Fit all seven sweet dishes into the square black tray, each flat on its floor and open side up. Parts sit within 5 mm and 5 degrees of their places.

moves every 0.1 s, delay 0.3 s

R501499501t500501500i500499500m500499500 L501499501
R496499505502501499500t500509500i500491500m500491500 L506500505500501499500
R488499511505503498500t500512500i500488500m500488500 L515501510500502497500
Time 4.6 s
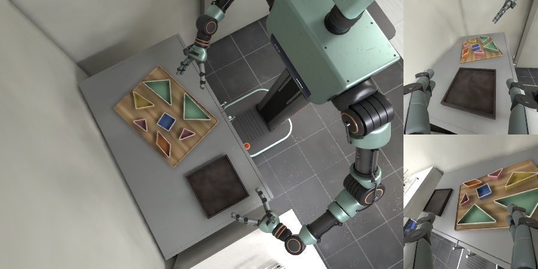C581 R490797359471559425431542559126t500425646i512574647m488574647e559736457 L548797224431541560571523566126t500575645i512426647m488426647e639742242

R478498519508506497500t500511500i500489500m500489500 L526502517499504494500
R470497527512510496500t500508499i500490499m500490499 L535503524499506492500
R465497532515514497500t500507500i500489500m500489500 L541503528500508491500
R462497533515519499500t500506500i500489500m500489500 L542504529501508491500
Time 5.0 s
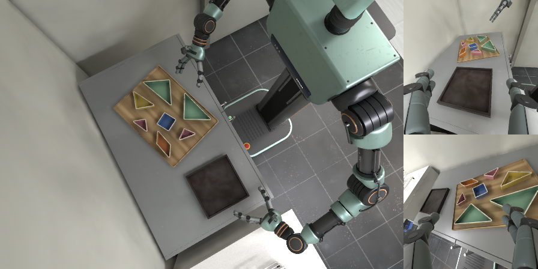C581 R485797363469565430435540565109t500436646i512562647m488562647e553732460 L554798227435545561574520564126t500575645i512426647m488426647e645739242

R460497534514524502500t500506500i500488500m500488500 L543504529502509491500
R460496534513527505500t500507500i500489500m500489500 L542504528502509491500
R462497534511528508500t500508500i500489500m500489500 L543505529503510491500
R467498530508527511500t500508500i500488500m500488500 L542505528503510492500
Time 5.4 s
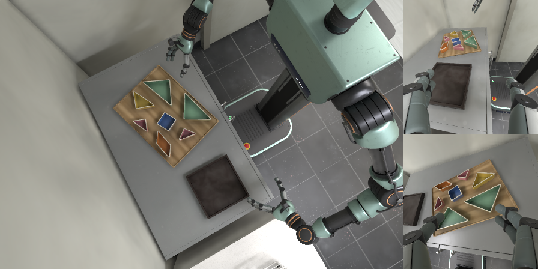C581 R468797378456578454455525586088t500444646i512549647m488549647e541725463 L572800240449552568583509555126t500575645i512426647m488426647e656729240

R472499526505524511500t500509500i500488500m500488500 L543504529504510492500
R480500519503519510500t500509500i500488500m500488500 L542504528504510491500
R489501511502511507500t500509500i500488500m500488500 L536504525504509492500
R496500504501505503500t500511500i500487500m500487500 L529503519503507494500
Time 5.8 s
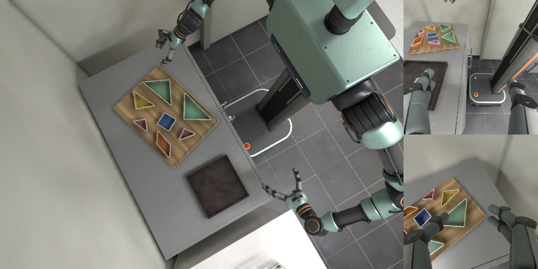C581 R453795391435574484488510599065t500453646i512536647m488536647e544735457 L590802252465554577590496543126t500575645i512426647m488426647e662720239

R500500501t500512500i500487500m500487500 L518501512502504497500
Rt500512500i500494500m500494500
Rt500513500i500494500m500494500
Rt500513500 L500500500
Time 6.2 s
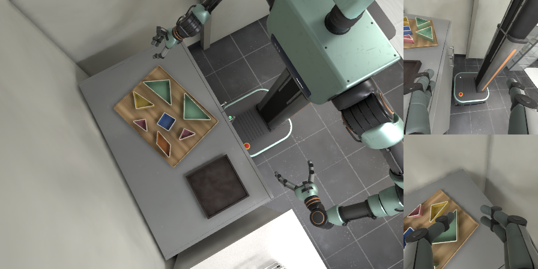C581 R450795394429570493498508600038t500466646i512521647m488521647e547740453 L603804260478553582593487534126t500575645i512426647m488426647e665717240

Rt500505498i500494498m500494498
Rt500501500i500499500m500499500
Rt500505499i500497499m500497499 B498500506
Rt500513496i500492497m500492497 B494500521
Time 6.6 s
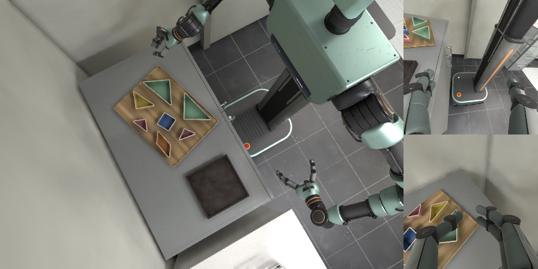C581 R450796394429570493498508600018t500480645i512514646m488514646e547740452 L603804260478553582593487534126t500575645i512426647m488426647e665718241

Rt500520492i500486494m500486494 B490500538
Rt500500501i500501500m500501500 L502499501500500500500 B488501548
Rt500493504i500508503m500508503 B488501545
B492501531
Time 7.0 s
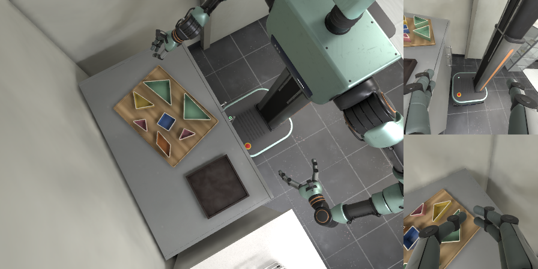C581 R449796386430570489492508599000t500491642i512508644m488508644e544740450 L609804261474553581591486539126t500575645i512426647m488426647e673718246

hold
hold
Rt500499500
hold
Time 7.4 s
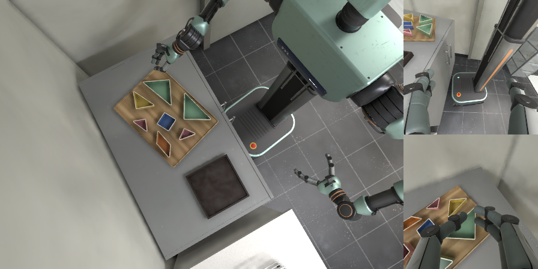C581 R451795374431570482483508598014t500484646i512515646m488515646e538740446 L623804265466553578587487547126t500575645i512426647m488426647e686718255

hold
hold
hold
hold
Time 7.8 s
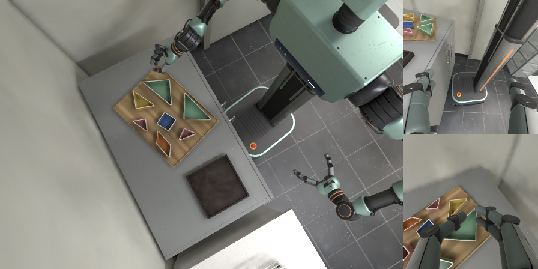C581 R450796374431570482483508598015t500483646i512515647m488515647e538740446 L621804264466553578587486547126t500575645i512426647m488426647e686718254

hold
hold
R500502501 L500502500
R501507501e500508500 L501507501e500508500
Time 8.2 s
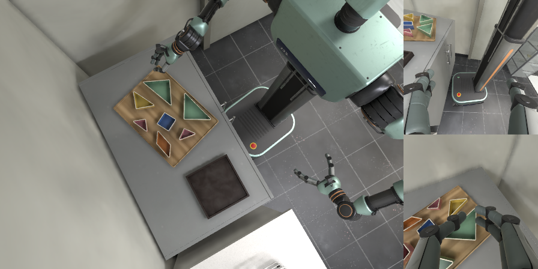C581 R450796374431570482483508598015t500483646i512515647m488515647e538740446 L621804264466553578587486547126t500575645i512426647m488426647e686718254

R501514500e499515500 L501514501e500513498
R501520500e499521500 L500520501e500520499
R500524500e502524498 L500525500e499527503
R500526500e503525497 L500526500e499530505
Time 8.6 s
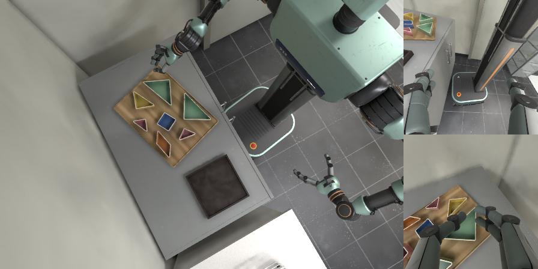C581 R450799374431570482483508598015t500483646i512515647m488515647e538744446 L622807264466553578587486547126t500575645i512426647m488426647e686721255

R500525500e503524497 L500524501e499527504
R500520501e500521500 L500520501e500521500
R500518501e499519501 L500519500e500518498
R500521501e500521500 L500521500e500521500
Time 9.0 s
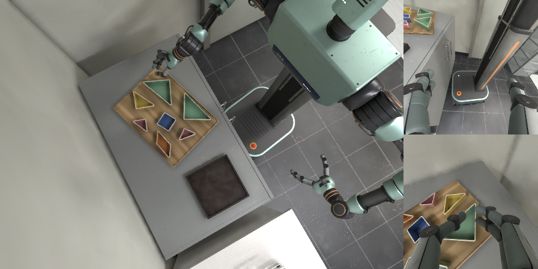C581 R450811374431570482483508598015t500483646i512515647m488515647e539754445 L621819264466553578587486547126t500575645i512426647m488426647e686733256

R500522501e500522500 L500521500e500522500
R500520501e500521500 L501520501e500520500
R501519501e500520500 L501520501e500520500
R501520500e500520500 L500520501e500520500
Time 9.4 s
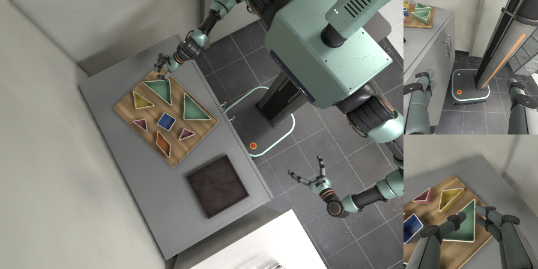C581 R450819374431570482483508598015t500483646i512515647m488515647e539763445 L621827264466553578587486547126t500575645i512426647m488426647e686742256

R500519500e499520501 L500519500e500519498
R500516500e496518503 L500516500e501514495
R500510501e495512504 L500509500e501506493
L500503501
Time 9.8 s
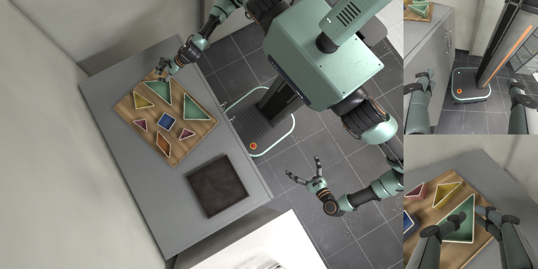C581 R450828374431570482483508598015t500483646i512515647m488515647e539772445 L621836264466553578587486547126t500575645i512426647m488426647e686751256

hold
hold
hold
hold
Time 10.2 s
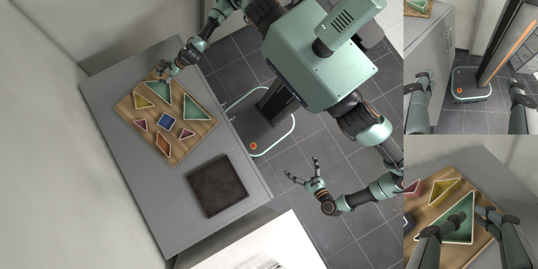C581 R450830374431570482483508598015t500483646i512515647m488515647e538775446 L621838264467553578587486547126t500575645i512426647m488426647e686752254

R501506500
R501514501
R501521501
R500525501
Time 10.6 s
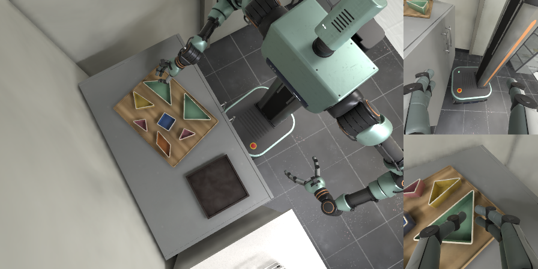C581 R450831374431570482483508598015t500483646i512515647m488515647e538775446 L621838264466553578587486547126t500575645i512426647m488426647e686752254

R500521501
R501516501
R500508501
hold
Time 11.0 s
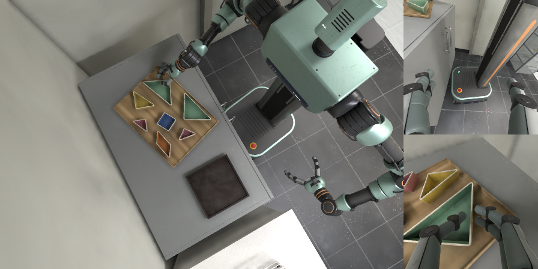C581 R450841374431570482483508598015t500483646i512515647m488515647e544781440 L621838264466553578587486547126t500575645i512426647m488426647e686752254

hold
R501499500
Rt500504500i500496500m500496500
R500500501t500505500i500495500m500495500
R500501501t500505500i500495500m500495500
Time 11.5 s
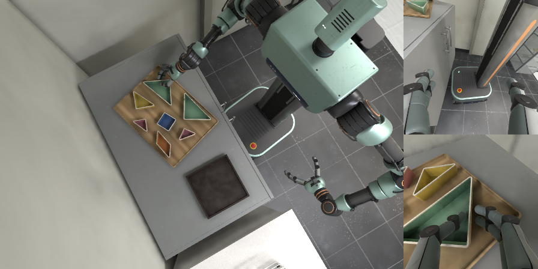C581 R450843374431570482483508598015t500483646i512515647m488515647e545782439 L621838264466553578587486547126t500575645i512426647m488426647e686753254

Rt500505500i500495500m500495500
R500501500t500505500i500495500m500495500
Rt500505500i500495500m500495500
R500501501t500501500i500499500m500499500
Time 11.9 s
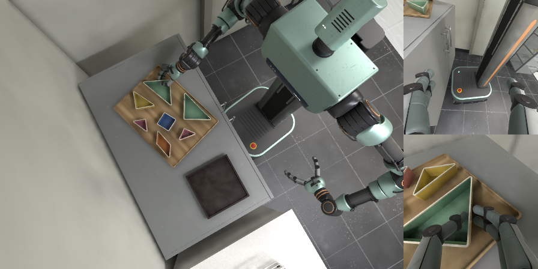C581 R450843374431570482483508598006t500488646i512511647m488511647e545782439 L621838264466553578587486547126t500575645i512426647m488426647e686753254

Rt500512493i500490495m500491495
R500499501t500524485i500481490m500482490
R500492501t500531478i500475485m500476486
R500484500t500530480i500476486m500478487
R500475500i500477487m500477487
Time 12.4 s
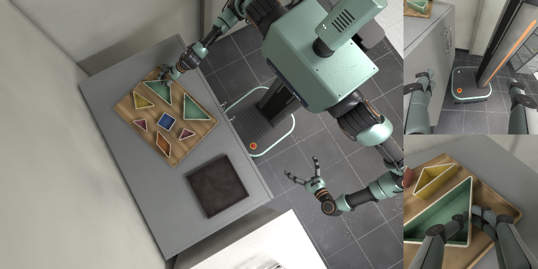C581 R450843374431570482483508598000t500491645i512507646m488507646e545783439 L621838264466553578587486547126t500575645i512426647m488426647e686753254

R502470497499498500500
R507473483499489500500
R512480466500479500500
R514488455500474500500
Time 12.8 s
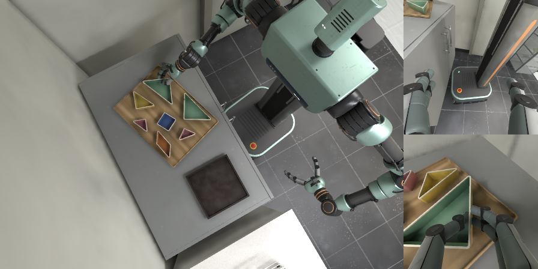C581 R450836374431570482482508598000t500492645i512506646m488507646e540777444 L621838264466553578587486547126t500575645i512426647m488426647e686753254

R515494453499473500500
R515498452499473500500
R515499452499473500500
R515500452499473500500
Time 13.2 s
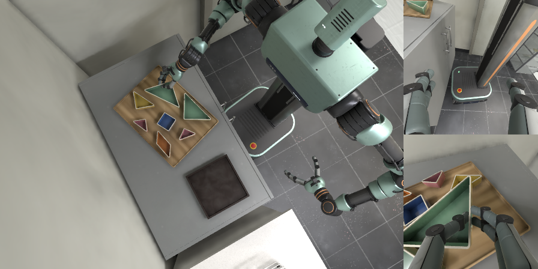C581 R455829359439571463455508589000t500492645i512506646m488507646e540780441 L621838264466553578587486547126t500575645i512426647m488426647e686753254

R515500452499473500500
R514502454500474500500
R513504458500476500500
R510505467499481499500
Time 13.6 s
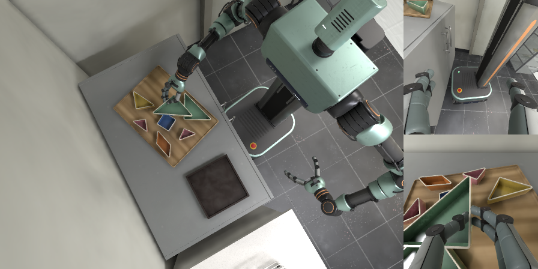C581 R462829338458570442424508565000t500492645i512506646m488507646e541789427 L621838264466553578587486547126t500575645i512426647m488426647e686752254

R507505478499487499500
R504503490500493500500
R502500498500497500500
hold
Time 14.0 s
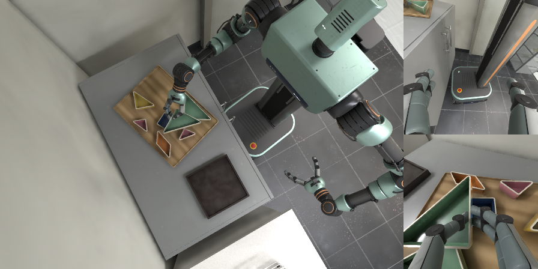C581 R467831321478570432408508539000t500492645i512506646m488507646e539795412 L621839264466553578587486547126t500575645i512426647m488426647e686752254

R501499501499500499500
R501499501
hold
hold
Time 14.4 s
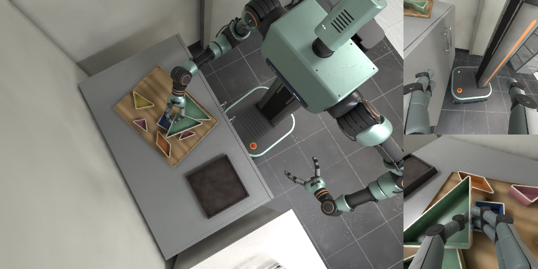C581 R468832319481570432406508534000t500492645i512506646m488507646e539795411 L621839264466553578587486547126t500575645i512426647m488426647e686753254

hold
R500498502
hold
R501498502
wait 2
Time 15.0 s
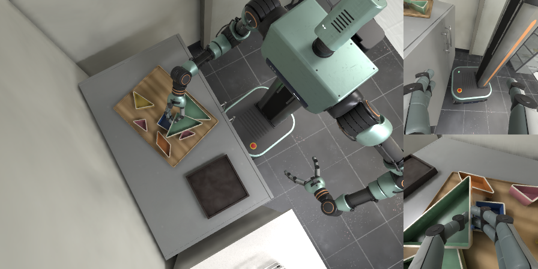C581 R468832319481570431406508534000t500492645i512506646m488507646e539795412 L621839264466553578587486547126t500575645i512426647m488426647e686753254

hold
B500503501
B502510503
B504521505
B505532508
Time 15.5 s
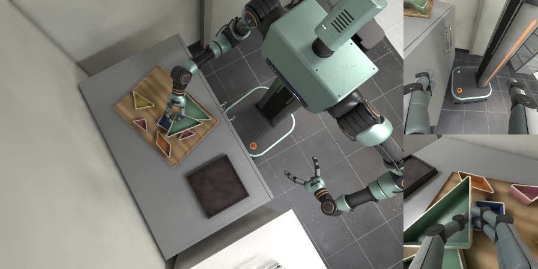C581 R468832320481570431406508534000t500492645i512506646m488507646e539795411 L621839264466553578587486547126t500575645i512426647m488426647e686753254

B507543511
B508552514
B509559516
B510564517
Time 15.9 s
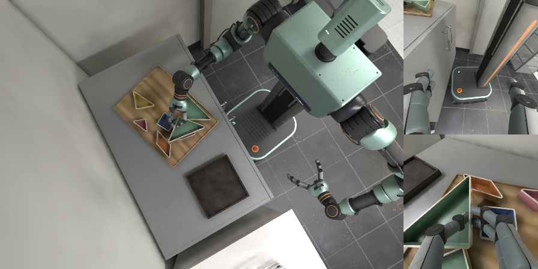C581 R473832309482570431406509533000t500492645i512506646m488507646e544795399 L627838256465553577586486549126t500575645i512426647m488426647e694753245

B511568518
B510567518
B510566517
B510564517
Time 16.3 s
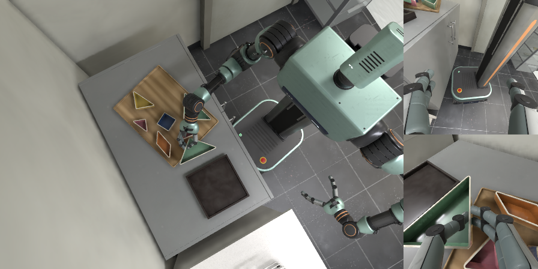C581 R490832276486570430404508528000t500492645i512506646m488507646e555795373 L647838231461553575584486553126t500575645i512426647m488426647e713753226

B509559516
B508551514
B507544511
B505533508
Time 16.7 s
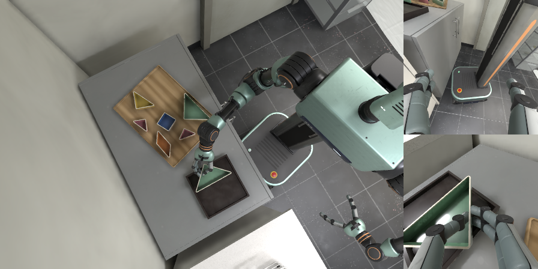C581 R506832249489570430403508523000t500492645i512506646m488507646e567795347 L665839212458553574581486557126t500575645i512426647m488426647e732752208

B503522506
B502510503
hold
hold
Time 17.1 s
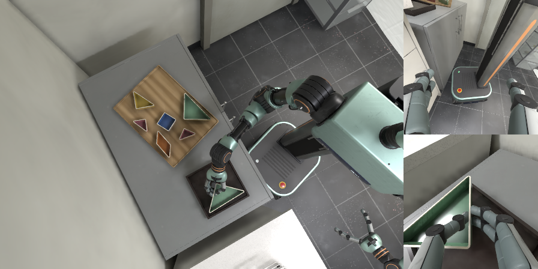C581 R518832231491570429402508520000t500492645i512506646m488507646e575795333 L678839198455553572579486559126t500575645i512426647m488426647e744752198

hold
hold
hold
hold
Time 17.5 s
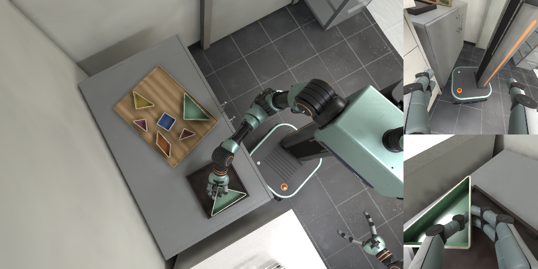C581 R518832230491570429402508520000t500492645i512506646m488507646e575795332 L678838198455553572579486559126t500575645i512426647m488426647e744752198

hold
hold
R500509502499502497500
R500517502499505494500
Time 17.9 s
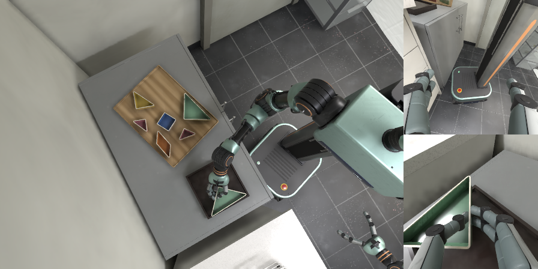C581 R519832230491570429402508520000t500492645i512506646m488507646e575795332 L679839198455553572579486559126t500575645i512426647m488426647e744753198

R500514501t500529481i500478488m500476486
R500506501
R500506501
R501508501
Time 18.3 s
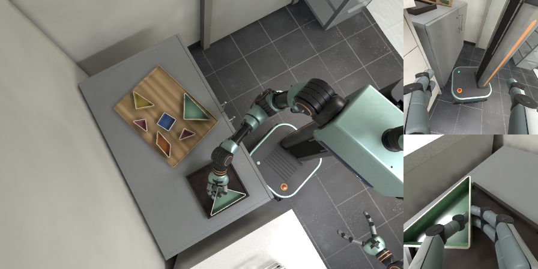C581 R518837230492570429404513524000t500492645i512506646m488507646e576795331 L678839198455553572579486560126t500575645i512426647m488426647e744753198

R501507500
R501506501
R500503501
hold
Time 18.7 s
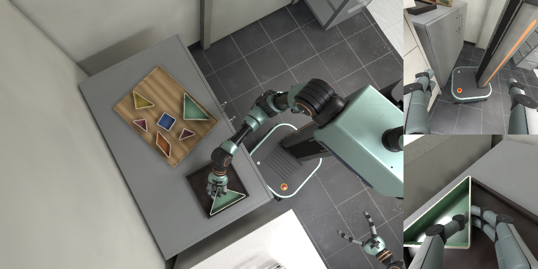C581 R518840230492570429404513524000t500492645i512506646m488507646e577796330 L678839198455553572579486559126t500575645i512426647m488426647e744753198

hold
hold
Rt500516492i500488495m500487494
R500499501t500500501i500499500m500499500
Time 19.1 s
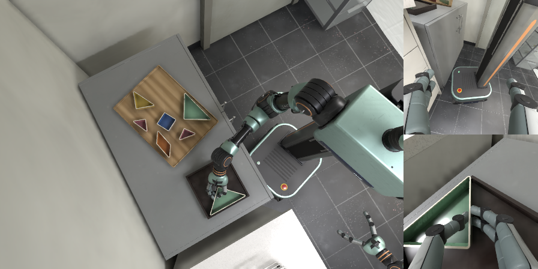C581 R518841230492570429404513524000t500492645i512506646m488507646e577796329 L679839198455553572579486559126t500575645i512426647m488426647e744753198

Rt500499500i500501500m500501500
R500498501t500498500i500503500m500502500
R500493500t500497499i500504500m500503500
R500486500t500495500i500506500m500506500
R500476501500499500500t500494500m500506500
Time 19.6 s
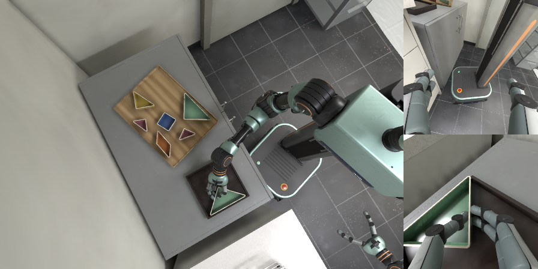C581 R518841230492570429404513524002t500490646i512508646m488509646e577796330 L679839198455553572579486559126t500575645i512426647m488426647e744753198

R502472504500497500500t500496500i500504500
R505477511500491501500t500498500
R508486519500485502500i500502500
R510492523500483502500
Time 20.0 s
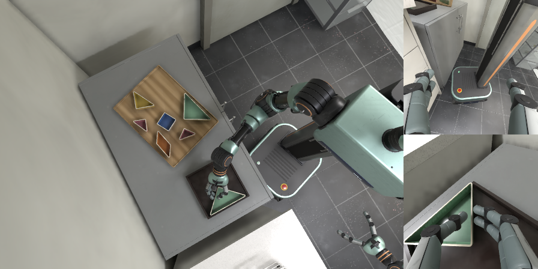C581 R519831230494570429403513521013t500484645i512514646m488515646e574795332 L679839198455553572579486559126t500575645i512426647m488426647e744753198

R512496525500482501500
R512500524500483501500
R511502523499484502500
R509503518499487501500
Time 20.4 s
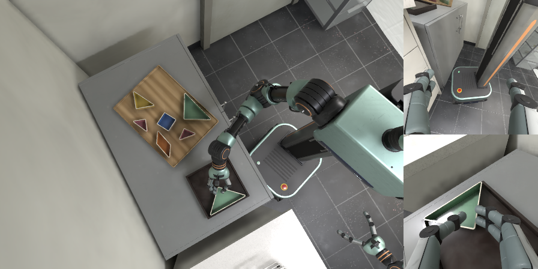C581 R523828239508570429401511500015t500484645i512515646m488516646e567789342 L679838198455553572579486559126t500575645i512426647m488426647e744753198

R507504514500490501500
R503502507500494500500
R501500503
hold
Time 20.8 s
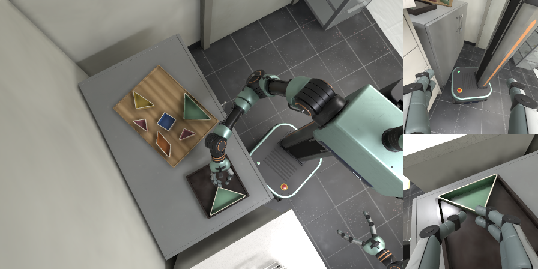C581 R528830247520570432402508479015t500484645i512516646m488516646e564785349 L679838198455553572579486560126t500575645i512426647m488426647e744753198

hold
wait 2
R500501500
hold
hold
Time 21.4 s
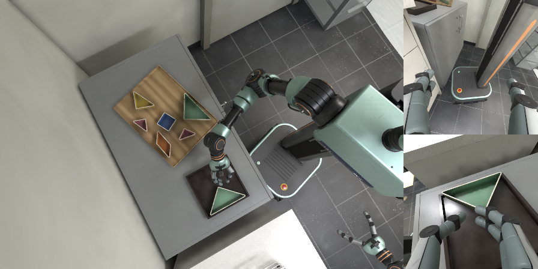C581 R528830247521570432403509478015t500484645i512516646m488516646e564784349 L679838198455553572579486559126t500575645i512426647m488426647e744753198

hold
B500497499
B498490497
B496479494
B494467492
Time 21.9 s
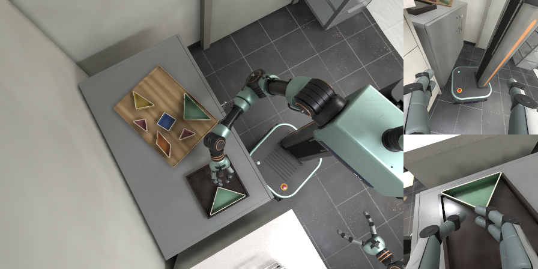C581 R527830247521570432403509479015t500484645i512516646m488516646e564785349 L678839198455553572579486559126t500575645i512426647m488426647e744753198

B492457489
B490448486
B489441483
B488436483
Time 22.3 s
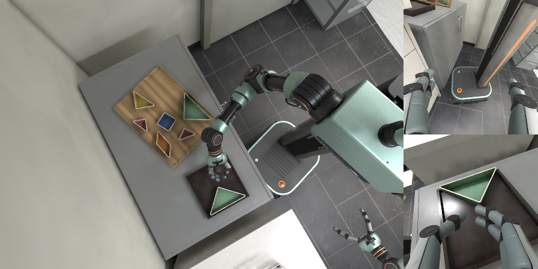C581 R520830260520570432402509481015t500484645i512516646m488516646e558784362 L669839207457553573581486558126t500575645i512426647m488426647e734752206

B487433482
B487434482
B487435482
B488438483
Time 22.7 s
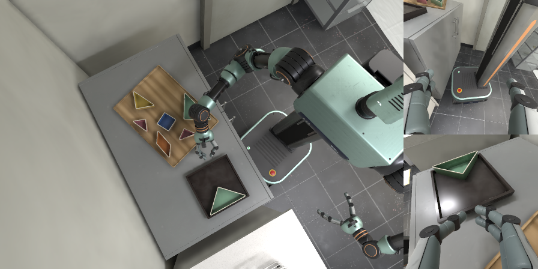C581 R505830285517570431402509485015t500484645i512516646m488516646e547785388 L652839226460553575583486554126t500575645i512426647m488426647e715753224

B489443484
B491450486
B492459489
B494469491
